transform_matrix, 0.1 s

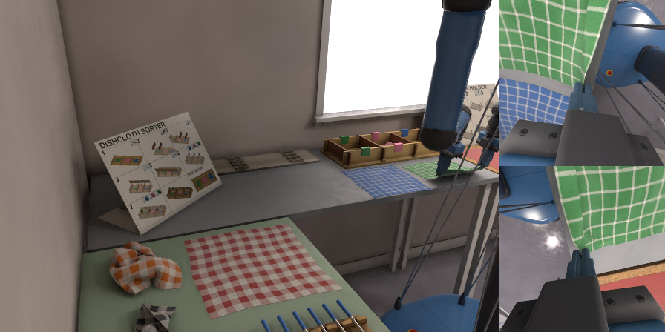R 260 -234 58, 11 0 -99, 99 0 11, 2. L 260 -19 59, 10 0 -99, -99 0 -10, 2. Base. Camera -765 1124 629, 87 -32 -38, -34 -94 0
right matrix: -0.001 0.994 0.105 0.260 1.000 0.002 -0.004 -0.234 -0.004 0.105 -0.994 0.058; gripper: 0.002
left matrix: -0.002 -0.994 0.105 0.260 -1.000 0.002 0.002 -0.019 -0.003 -0.105 -0.994 0.059; gripper: 0.002
base: 0.000 0.000 0.000

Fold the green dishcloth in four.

right matrix: -0.001 0.993 0.117 0.254 1.000 0.002 -0.007 -0.235 -0.007 0.117 -0.993 0.046; gripper: 0.000
left matrix: -0.002 -0.994 0.113 0.253 -1.000 0.002 -0.001 -0.019 0.001 -0.113 -0.994 0.047; gripper: 0.000
